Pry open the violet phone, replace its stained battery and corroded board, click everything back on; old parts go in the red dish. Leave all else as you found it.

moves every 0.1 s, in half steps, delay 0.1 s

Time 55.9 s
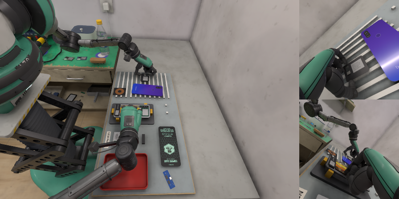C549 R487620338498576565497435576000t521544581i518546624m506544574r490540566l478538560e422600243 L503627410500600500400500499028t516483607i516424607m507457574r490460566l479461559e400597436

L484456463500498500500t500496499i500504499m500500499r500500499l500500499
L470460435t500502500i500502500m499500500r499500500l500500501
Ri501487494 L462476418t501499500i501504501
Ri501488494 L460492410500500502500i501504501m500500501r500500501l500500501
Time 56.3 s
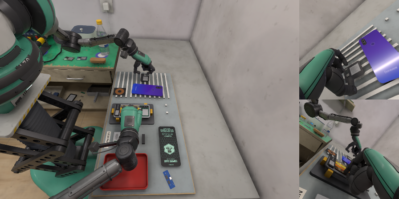C549 R487620337498576565497435576000t521544581i519547624m506544574r490540566l478538560e422600243 L500619402500600500400500498021t516478606i517428607m506457574r490460565l479461559e401597435

Ri503486494 L458500409t500497500i500504500
Ri504486494 L460500408t500496500i500502500
L460500408t500498499i500503499
Ri502489495 L460498408t501492498i502508497m500500497r500500497l501500498
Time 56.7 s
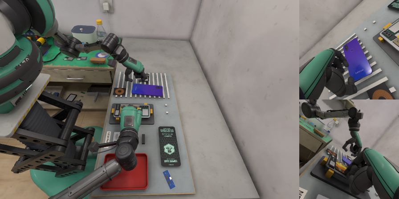C549 R487620338498576565497435576000t521544580i518545624m506544574r490540566l478538560e422600243 L489618381500600500400500498015t517475606i517433608m506457574r490460566l478461560e402603427

Ri503489495 L458498411t500499500i500501500m500499500r500500499l501500500
Ri502490495 L458500411t500496499i500504499m500500499r500500499l500500499
Ri502490495 L458502409t500502501i499495502m500500502r500500501l500500501
Ri502490495 L461502412r500500501
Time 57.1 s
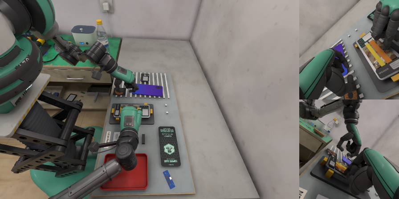C549 R487620338498576565497435576000t521544581i517546624m506544574r490540566l478538560e422600243 L480618361500600500400500498009t517471605i518437607m506456573r490460565l479461559e404608416

Ri503488495 L471504433
L483508459
Ri503487494 L492506481
Ri502490495 L497504495
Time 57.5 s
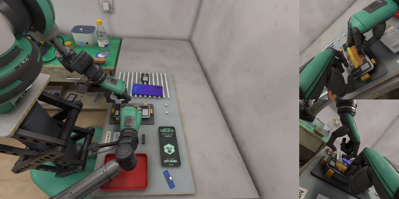C549 R487620337498576565497435576000t521544581i517546624m506544574r490540566l478538560e422600243 L474619349500600500400500498013t517473606i517433608m506457575r490460566l479461560e405610410

hold
Ri502490495
Ri502490495 L502502500500498500500
L504510501
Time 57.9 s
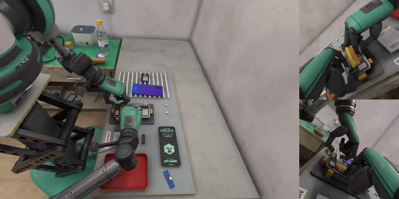C549 R487620337498576565497435576000t521544581i517547624m506544574r490540566l478538560e422600243 L474620349500600500400500498013t517473606i517433608m506457575r490460566l479461560e404610410

L504518501500498500500
Ri501490496 L502518502
L500514500
Ri502490495 L500512500
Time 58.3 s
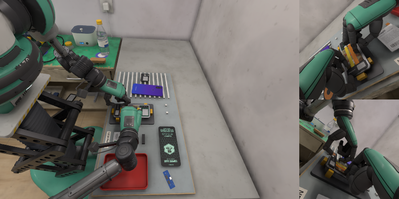C549 R487620337498576565497435576000t521544581i517547624m506544574r490540566l478538560e422600242 L474623349500600500400500496013t517473606i517433608m506457575r490460566l479461560e403610410

Ri503488494 L502510500
hold
Ri502490496
hold
Ri502490495
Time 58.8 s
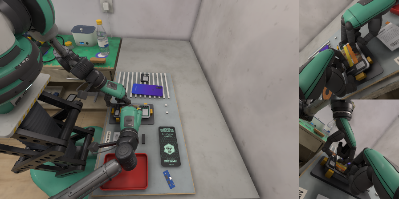C549 R487620338498576565497435576000t521544581i517547624m506544574r490540566l478538560e422600243 L474624349500600500400500496013t517473606i518433607m506457575r490460566l479461560e402610411

Ri502488494 Lt500498500i500502501
Lt500495500i500504501
Ri502490496
Lt500498500i500505500
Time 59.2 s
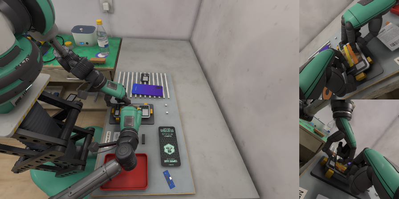C549 R487620338498576565497435576000t521544581i517547624m506544574r490540566l478538560e422600243 L474624349500600500400500496009t517470606i518435607m506457575r490460566l479461560e402610411

Ri502490495 Lt500500499i500501499m500500499
Ri502487494 Lt500498499i500502499m500500498r500500498l500500498
Lm500500497
Ri501489495 Lt501497499i501503500m500500497r500500497l501500498
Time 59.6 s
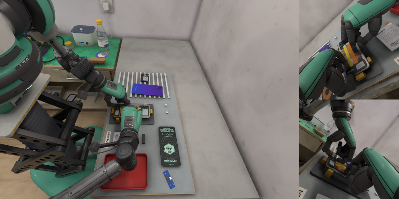C549 R487620337498576565497435576000t521544581i518547624m506544574r490540566l478538560e422600243 L474624349500600500400500496008t517470606i518437607m506456574r490460566l479461559e402610411

Ri503488495 Lt501497499m500500497r500499498l501499498
Lr500499498
Li500503499
Ri502489495
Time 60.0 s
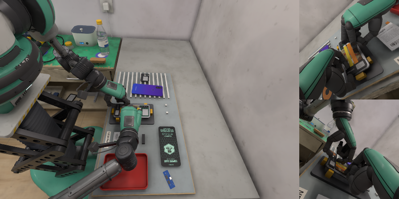C549 R487620337498576565497435576000t521544581i517546624m506544574r490540566l478538560e422600243 L474624349500600500400500496008t518469606i518437607m506456570r490459562l479460557e402610411

hold
Ri502490495 L500502500500500502500
Ri501490495 L502502500500500510500
Ri500490495 L502500500499500516500
Ri502488495 L502500502500500518500e523502485
L502500500500500518500t500496497i500504499l500500499
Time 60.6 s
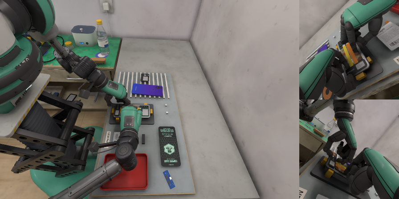C549 R487620337498576565497435576000t521544581i518546624m506544574r490540566l478538560e422600243 L474624349494600500400494496008t517470607i518437607m506456570r490459562l479460556e404611409

Ri503488494 L502498500500498518500
Ri502490495 L502498500499500516500t500494496m500500498r500500498
L502498500499500513500t500496498i500502501l500500499
Ri503488495 L502498500500500508500
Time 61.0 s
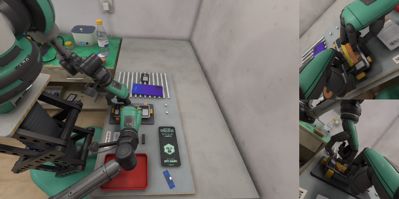C549 R487620337498576565497435576000t521544581i518546624m506544574r490540566l478538560e422600243 L474623349481598499402481496007t518470607i518438606m507456569r490459561l479460555e409611404

L502498500502500498500m500500501r500500501
L500496500501500487500t500497499i500502500l500500501
Ri502490495 L500492500500500482500
L500490500499500478500t500498499i500503499
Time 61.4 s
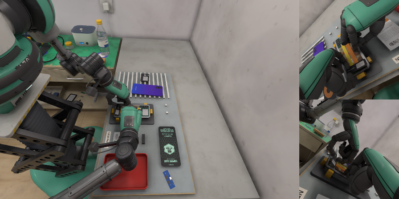C549 R487620337498576565497435576000t521544580i518545624m506544574r490540566l478538560e422600242 L474622349483599500401483496002t518466605i518440607m507457569r490459561l479460555e408611405

Ri502490495 L500488500502500479500t500502501i500498501m500499504r499499503l500500503
L500488500503500483500t500502502l500500502
Ri501491495 L500492500500500490500r500500502
Ri501491496 Lm500500502r500500502l500500501
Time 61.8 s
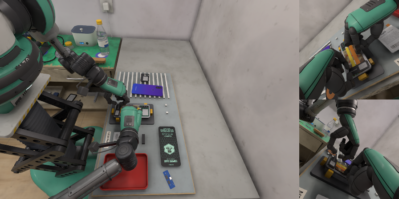C549 R487620338498576565497435576000t521543580i518545623m506544574r490540566l478538560e422600243 L474620349498600500400498496003t518466606i518440607m507456572r490459564l478460558e405610409

Ri500492496
Ri497493496 Lr500501501
Lt500503500i499497500r500501501
Ri495494497 L500500498t500507501i499494500l501501501
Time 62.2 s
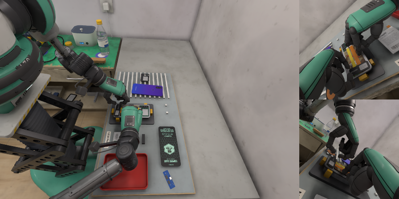C549 R487620337498576565498435576000t521544581i523544624m506544574r490540566l478538560e422600242 L474620349500600500400500496004t518467607i518439608m507456574r490459566l478460559e405610410

Ri497493497 L500502498
Ri499492497 L500502500500502500500t500504499
Ri500494497 Lt500501499
hold
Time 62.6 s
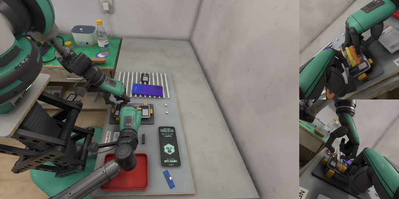C549 R487620337497576565497435576000t521544580i518545624m506544574r490540566l478538560e422600242 L474620349500600500400500497013t518473607i517433608m507456574r490460566l479461560e404610410

Ri499496498
hold
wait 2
Ri499496498 L504502501
Ri499495498
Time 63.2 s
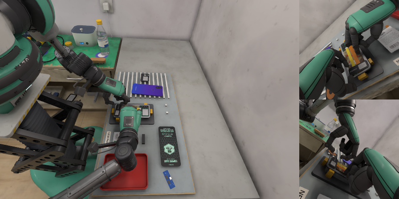C549 R487620337497576565497435576000t521544581i517546624m506544574r490540566l478538560e422600242 L474620349500600500400500497013t518473606i517433608m507456574r490460566l479461560e405610410

hold
Ri500494497
hold
Ri500493497 L504504501500504500500
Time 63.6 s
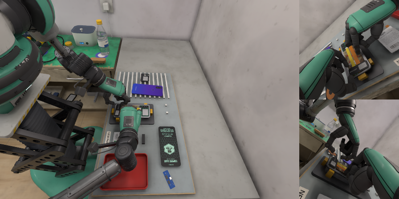C549 R487620337497576565497435576000t521544581i517546624m506544574r490540566l478538560e422600242 L474620349500600500400500497013t518473606i517433608m507456574r490460566l479461560e405610410

Ri501492497 L508510500500510500500
L508516500500512500500
L506516501
Ri500494497 L502514500
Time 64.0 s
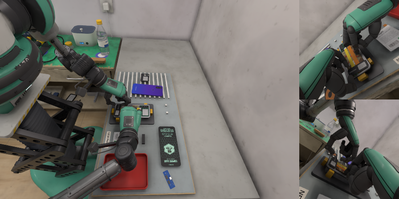C549 R487620337497576565497435576000t521544581i518545624m506544574r490540566l478538560e422600242 L475621349500600500400500503013t518473606i517433608m507456574r490460566l479461560e404610412

L502510500
Ri500495497 L502506500
L502504502
hold
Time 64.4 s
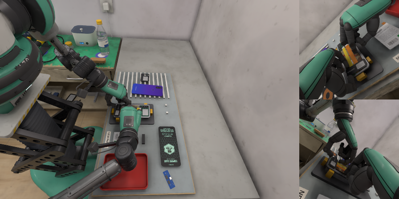C549 R487620337497576565497435576000t521544581i517546624m506544574r490540566l478538560e422600242 L475624349500600500400500503013t518473606i517433608m507456574r490460566l479461560e403610413

Ri500493497
Ri499495498
Lt500495500i500504501
Ri500493497
Ri501492496 Li501505500
Ri501491496 Lt500502500i500501500
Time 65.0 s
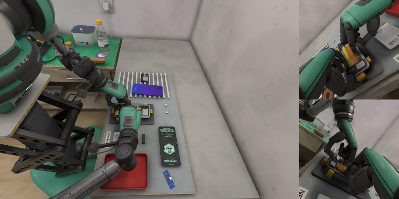C549 R487620337497576565497435576000t521544581i517546624m506544574r490540566l478538560e422600242 L475624349500600500400500503008t518469606i518436608m507456574r490460566l479461560e403609413

Lt500500499i501502499r500500499l500500499
Lt500498498i500503498m500500497r500500497l500500497
Ri502490496 Li500503499l501500497
Lt500497499i500504499m500500497r500500497
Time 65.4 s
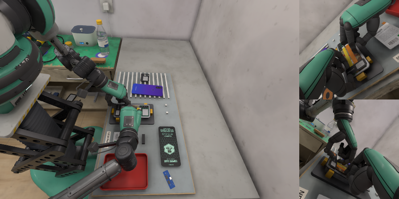C549 R487620337497576565497435576000t521544581i518546623m506544574r490540566l478538560e422600242 L475624349500600500400500503008t518469606i518437607m507456572r490460564l478461558e403609413

Ri502489495 Lm500500497r500500497l501499498
Ri502489494 Lt500497499m500500497
Ri501489495 Lm500500497r500499498l500499498
Ri502490495 L502500500501500506500
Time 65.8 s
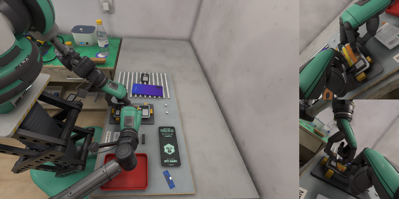C549 R487620337498576565497435576000t521544581i518545623m506544574r490540566l478538560e422600242 L475624349500600500400500503007t518469606i518438607m507456569r490460562l479460555e403609413

L504500499501500514500
L504500499500500518500
L504498499500500518500
L504498499502500518500
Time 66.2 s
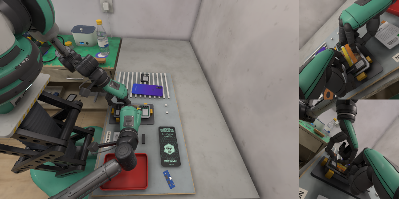C549 R487620337498576565497435576000t521544581i518545623m506544574r490540566l478538560e422600242 L475623349492600500400492503007t518469606i518438607m507456567r490459561l479460554e406610410

L504498499502500518500
L504498501501500514500
L504498501500500510500
L502498500498500502500
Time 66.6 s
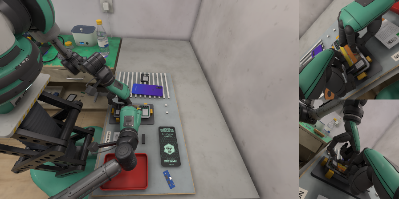C549 R487620337497576565497435576000t521544581i518545623m506544574r490540566l478538560e422600242 L475623349480598501402480503007t518469606i518438607m507456567r490459561l479460554e410611406

L502496500500500492500
L500494500501500484500
L498492500499500478500
L498490500499500478500
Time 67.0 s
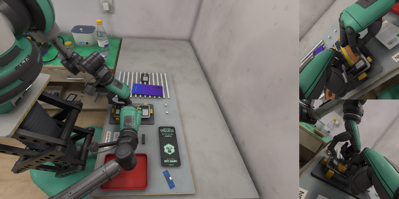C549 R487620337497576565497435576000t521544581i518545623m506544574r490540566l478538560e422600242 L475622349485599501401485503007t518469606i518438608m507456567r490459561l479460554e410611407

L500488500500500480500
L502490500499500486500
hold
L502500500500500498500
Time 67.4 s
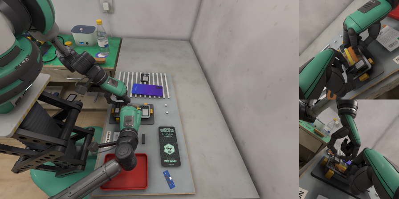C549 R487620337498576565497435576000t521544581i518545623m506544574r490540566l478538560e422600242 L475619349499600500400499503007t518469606i518438608m507456567r490459561l479460554e406610411

hold
hold
hold
R504502499 L504500520e498494521
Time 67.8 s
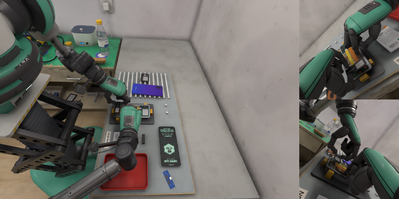C549 R487620337498576565497435576000t521544581i518545623m506544574r490540566l478538560e422600242 L475619349500600500400500503007t518469606i518438608m507456567r490459561l479460554e405610411

R506486501496500499500 L507498543
R513462493492500500500 L517498568
R520442479487500499500i499501501e531468475 L526498584
R536438460484500499500i498508504e543458470 L528500594500498500500
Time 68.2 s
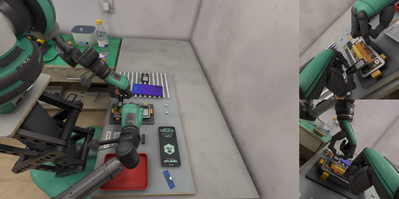C549 R489615336498579562497438579000t521544580i519536619m506544574r490540566l478538560e424599241 L478619359500600500400500504007t518469606i518438608m507456567r490459561l479460554e403608418

R553442444480500500500i498508504 L525500599
R563446433478500501500 L518500604
R565448431477500499500i500502501 L508502607
R563450433477500499500i500502501 L491508602
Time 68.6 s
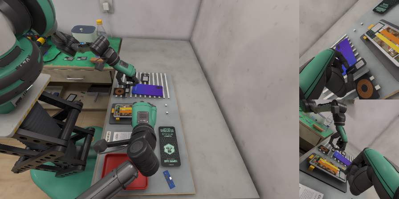C549 R500603323498587549497451587000t521544581i518546624m506544574r490540566l478538560e434590236 L482619381500600500400500503007t518469606i518438608m507456567r490459561l479460554e397600432

R563450431477500499500 L479516592502498500500
R563450431477500499500 L484526561
R562452434477500499500 L494534530
R550464448482500500500 L500524510
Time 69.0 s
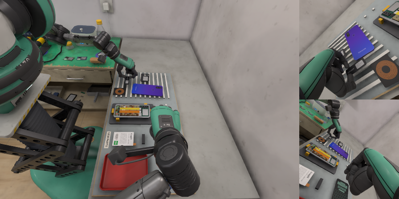C549 R514592308499594534497466594000t521544581i518547624m506544574r490540566l478538560e445580235 L480623397500600500400500502007t518469606i518438608m507456567r490459561l479460554e384591441

R533474464486500501500
R515486483
R503494495498500498500
hold
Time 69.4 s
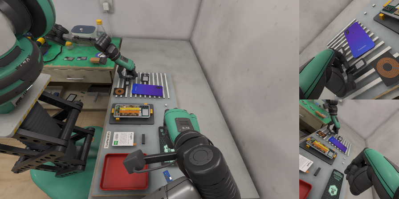C549 R520587301498597526497474596000t521544581i518547624m506544574r490540566l478538560e451573236 L480625398500600500400500502007t518469606i518438608m507456567r490459561l479460554e382590440

L500500500
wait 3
R500500500 L498498498
hold
hold
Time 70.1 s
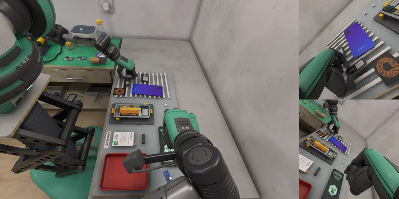C549 R520587301499597526497474597000t521544581i518547624m506544574r490540566l478538560e451573236 L480625397500600500400500502007t518469606i518438608m507456567r490459561l479460554e382590440

hold
L500504498
L499508496
L500510498
L500510498
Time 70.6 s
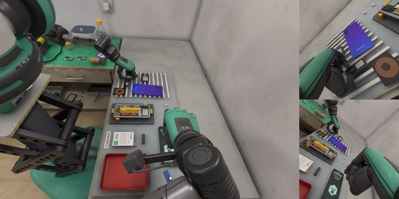C549 R520587301499597526497474597000t521544581i518547624m506544574r490540566l478538560e451573236 L480626397500600501400500502007t518469606i518438608m507456567r490459561l479460554e382591440

L500508500500502500500
L500506500
hold
L498502500
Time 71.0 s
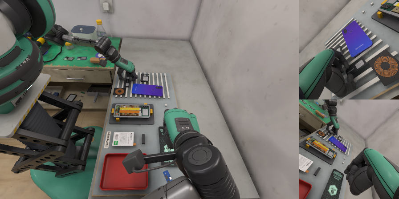C549 R520587301499597526497474597000t521544581i518547624m506544574r490540566l478538560e451573236 L480628397500600500400500503007t518469606i518438608m507456567r490459561l479460554e381591440

hold
hold
Lt499498499i500503499r500499499
Lt500499500i500501500r500500499
Lt500501500i500499500r500501500
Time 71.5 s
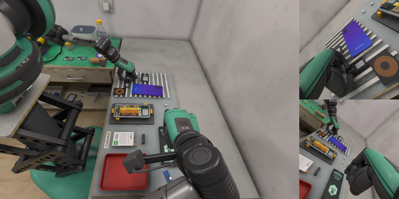C549 R520587301499597526497474597000t521544581i518547624m506544574r490540566l478538560e451573236 L480628397500600501400500503007t518469606i518438608m507456567r490459560l479460554e381591440

Lt500502500r500500501
Lt500503500i500498500
Lt500503500i500497500
Lt500503500i499496500
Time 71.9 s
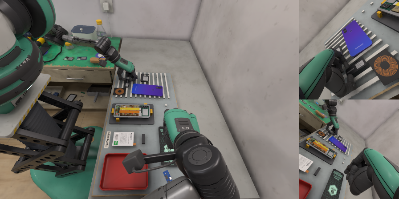C549 R520587301499597526497474597000t521544581i518547624m506544574r490540566l478538560e451573236 L479628397500600501400500503010t517471606i518437608m507456567r490459561l479460554e381591440

Lm500500503r500500502l500500502
R500500500 Lm500501505r500501503l500500503
Li500499500m500500505
Lm500500504r500500502
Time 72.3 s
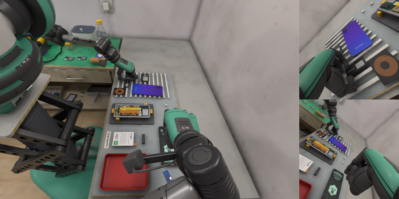C549 R520587301499597526497474597000t521544581i518547624m506544574r490540566l478538560e451573236 L479628397500600500400500503014t518474606i517433608m507456570r490459563l479460556e381591440

Lr500500502l500500502
hold
hold
L500484500500504500500t499506500i499495500l500501501
L502470498500510500500t498511501i498489500
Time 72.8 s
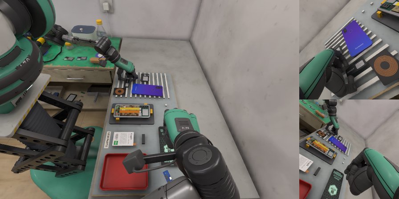C549 R520587301499597526497474597000t521544581i518547624m506544574r490540566l478538560e451573236 L479628397500600500400500503015t518474606i517432608m507456574r490460565l478460559e381590440

L504462491500522500500t497514507i498486507
L509460484498532500500t498510507
L513466473498538500500r500500501l501500500
L515474466500538500500
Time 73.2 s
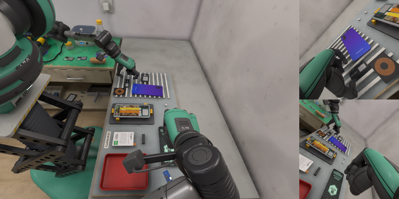C549 R520587301499597526497474597000t521544581i518547624m506544574r490540566l478538560e451573236 L480621395500600500402500518035t515487612i515418614m507456574r490460565l478461559e385587444

L518484461500538500500t500501501
L520490459498538500500
L519494457498538498500
L519496457498536498500
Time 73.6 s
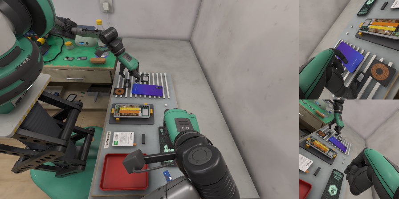C549 R520587301499597526497474597000t521544581i518547624m506544574r490540566l478538560e451573236 L484617386500600501413499548038t515490614i515417615m507456574r490460566l479461559e398585447

L517500455498536500500
L517500455500538500500
L519500457500538500500
L519498457498538500500
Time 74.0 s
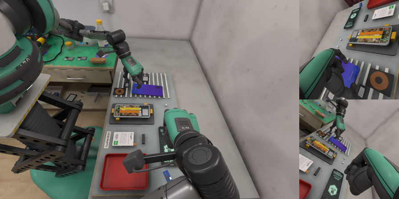C549 R520587301499597526497474597000t521544581i518547624m506544574r490540566l478538560e451573236 L488617378500600501427499568038t515490614i515417615m507456574r490460566l479461559e406587445

L517498457498536500500
L517498457498536498500
L517500457498538498500
L517500457500538500500
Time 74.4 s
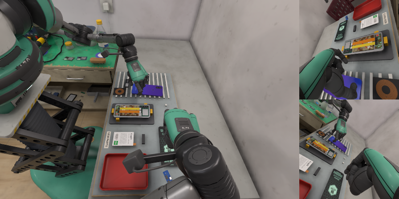C549 R520587301499597526497474597000t521544581i518547624m506544574r490540566l478538560e451573236 L492617369500600500449500586038t515490614i515417615m507456574r490460566l479461559e417589440

L517500457500536500500
L517500457500536500500
L517502457500538500500
L517502457498536500500
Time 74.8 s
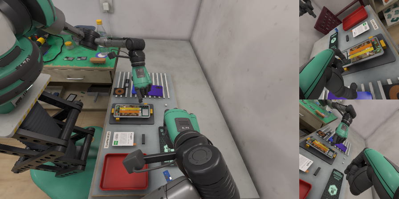C549 R520587301499597526497474597000t521544581i518547624m506544574r490540566l478538560e451573236 L496617360500600500475500597038t515490614i515417615m507456574r490460566l479461559e428591432

L514506468498528500500
L508510482500518498500
L502508491
L499502496500502500500
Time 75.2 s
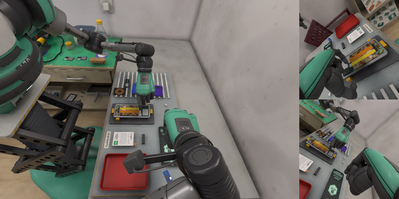C549 R520587301499597526497474597000t521544581i518547624m506544574r490540566l478538560e451573236 L499619353500600500497500600038t515490614i515417615m507456574r490460566l479461559e436591425

hold
hold
L498506502
L497514503500498500500
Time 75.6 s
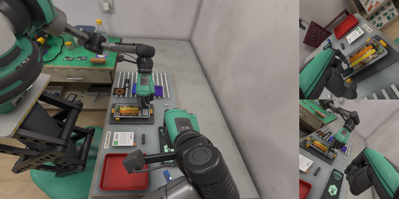C549 R520587301499597526497474597000t521544581i518547624m506544574r490540566l478538560e451573236 L499619352500600500497500600038t515490614i515417615m507456574r490460566l479461559e437591425

L496516501
L498512500
L500508500
L498508500i500499501
